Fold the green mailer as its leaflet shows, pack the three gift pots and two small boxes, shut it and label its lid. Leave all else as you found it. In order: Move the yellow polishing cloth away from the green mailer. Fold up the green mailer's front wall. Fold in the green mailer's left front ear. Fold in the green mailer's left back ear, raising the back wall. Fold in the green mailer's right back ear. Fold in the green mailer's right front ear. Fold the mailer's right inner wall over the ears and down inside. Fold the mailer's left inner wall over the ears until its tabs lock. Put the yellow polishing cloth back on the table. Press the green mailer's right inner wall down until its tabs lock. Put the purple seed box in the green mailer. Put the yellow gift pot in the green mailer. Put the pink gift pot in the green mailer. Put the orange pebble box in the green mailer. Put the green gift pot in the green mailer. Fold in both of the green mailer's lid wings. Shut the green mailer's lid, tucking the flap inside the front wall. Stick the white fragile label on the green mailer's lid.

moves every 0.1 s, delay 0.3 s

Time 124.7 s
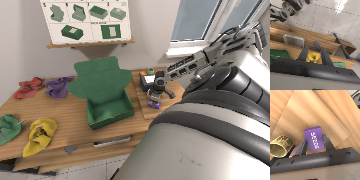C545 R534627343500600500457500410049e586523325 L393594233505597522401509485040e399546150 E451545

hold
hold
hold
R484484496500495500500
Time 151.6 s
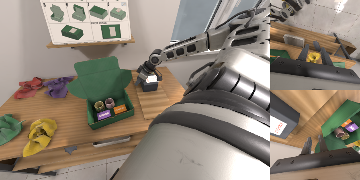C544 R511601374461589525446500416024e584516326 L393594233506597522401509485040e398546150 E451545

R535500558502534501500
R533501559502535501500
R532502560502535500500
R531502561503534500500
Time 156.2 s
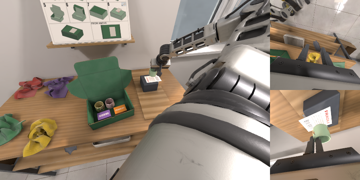C544 R537596386499585553400501497007e584507321 L393594233505597522401509485040e398546150 E451545

R446503462500490501500
R443503468500490501500
R442504474500491500500
R443504479500492500500e471590515
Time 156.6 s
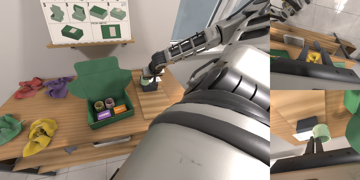C544 R518596366491585552402501481007e584516326 L393594233505597522401509485040e398546150 E451545

R445508484500493500500e459578510
R446514487500493500500
R459526490500494500500
R480538495
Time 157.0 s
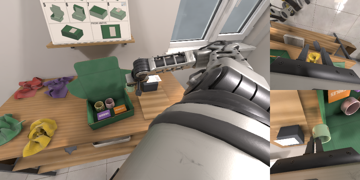C545 R493598356483585550405500469007e572552332 L393594233505597522401509485040e398545150 E451545

R495543498
R501540499500500501500
R501532499
R501524500
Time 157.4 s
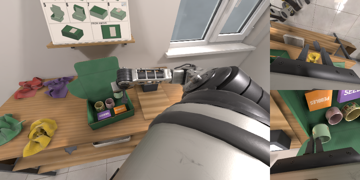C544 R479613353481585549407501463007e562567331 L393594233505597522401509485040e398546150 E451545

R501515500
hold
R500502499
R500500500
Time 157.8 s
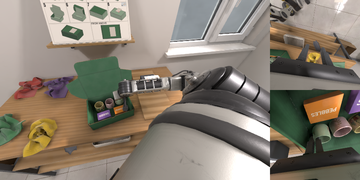C544 R480624353480585549407500463007e562570329 L393594233505597522401509485040e399546150 E451545

R500500500500500500515
R500500500500500500507
hold
hold
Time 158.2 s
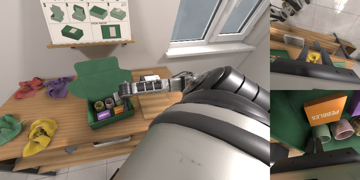C544 R480624353480585549407500463009e562570328 L393594233505597522401509485040e399546150 E451545

hold
R500492500
R500479500
R500466501
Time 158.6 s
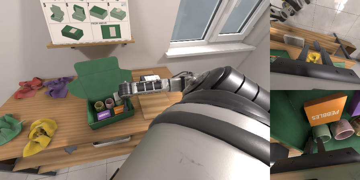C544 R480624353480585549407500463014e562570328 L393594233505597522401509485040e399546150 E451545

R500457500
R500452500e498483511
R500451500e496483511
R500464500
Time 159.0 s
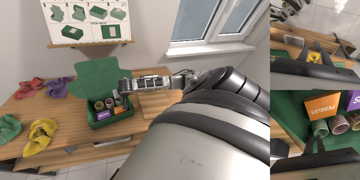C544 R480611353480585549407500463014e563566331 L393594233505597522401509485040e398546150 E451545

R500484501
hold
hold
hold
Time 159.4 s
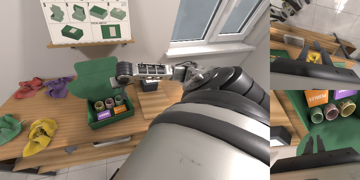C544 R480597353480585549407500463014e561561334 L393594233505597522401509485040e398546150 E451545

B500500495
B500500484
B500500468
R501500500 L500500501 B500500453
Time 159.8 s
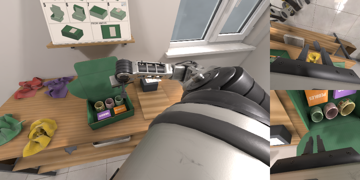C544 R480597353480585549407500463014e561561334 L393594233505597522401509485040e399546149 E451545

B500500441
R501500500 L500500501 B500500434
B500500430
R501500500 B500500430
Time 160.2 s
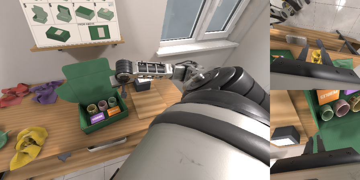C544 R480597353480585549407500463014e562561334 L393594233506597522401509485040e398546150 E451545

B500500434
R500500500 B500500443
B500500455
R499500500 B500500470
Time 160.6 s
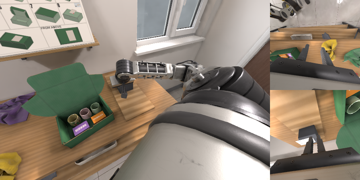C545 R480597353480585549407500463014e562561334 L393594234506598521401509485040e398546150 E451545

B500500486
R498500500 L500500499
hold
L500500499
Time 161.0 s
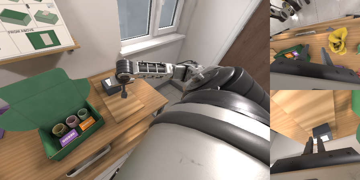C545 R480597353480585549407500463014e562561334 L393594233505598521401509485040e398546150 E451545

hold
hold
hold
E514500
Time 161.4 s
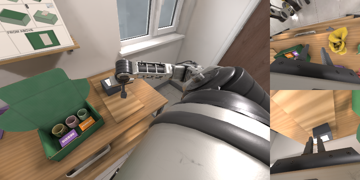C544 R480597353480585549407500463014e561561334 L393594233505597522401509485040e399546150 E451545

E542500
E575500
E599500
E604500
E587500
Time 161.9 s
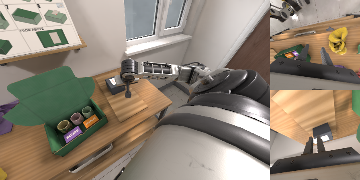C544 R504597354490585552402500481014e580561320 L396594253509597520400509504040e385546171 E462545

E554500
hold
hold
hold
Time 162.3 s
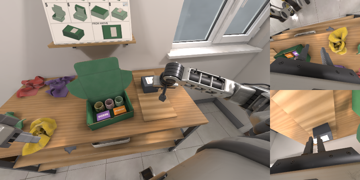C544 R545597346508585552401500514014e606561289 L410594286516597516407509537040e373546211 E481545

hold
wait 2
R493496509493487497500 L500492526501512493500
R485493518486473495526 L500484551502524486500
R481491523484467496500 L500480562503529483500
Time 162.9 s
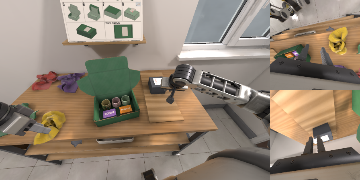C544 R548597345509585552402500517014e608561285 L412594289516597515409509540040e372546215 E483545

R482490520485467498500 L501479559505528483500
R483488517487468501500 L501478554508525484500
R483489516488468503500 L500480551510522485500
R483490515490468505500 L500481549511519486500
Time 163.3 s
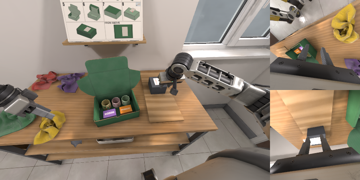C545 R543594352497593537402505480040e602560294 L412587309539592509430523567040e378553238 E483545

R484489514492468507500 L500480547513515487500
R484487515494468510500 L503483544515512488500
R483485516495466513500 L509491541516510490500
R482484516498465515500 L512498534514506493500
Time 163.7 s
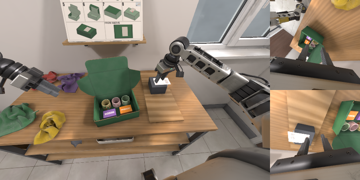C545 R536589359479597515422493437040e593558302 L413579330561579505461525588040e389550260 E483545

R482483516501466518500 L507501519508502497500
R483481515503468521500
R483480515506470523500
R482484514508473523500
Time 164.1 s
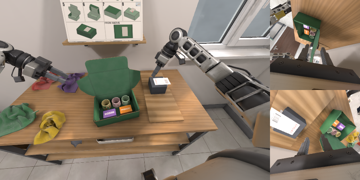C545 R528582365458591493465477409040e582555310 L417575346573568511475511596040e399546272 E483545

R478493510509478521500
R479499505508484517500
R488501502 L500500500
hold
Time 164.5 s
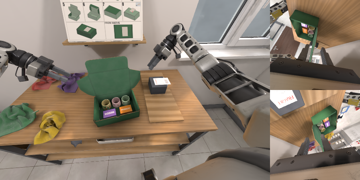C545 R519575372435572477517484403040e570550316 L417575346572568512475510596040e399546271 E483545

R501500500500500500500
R501501500
hold
hold
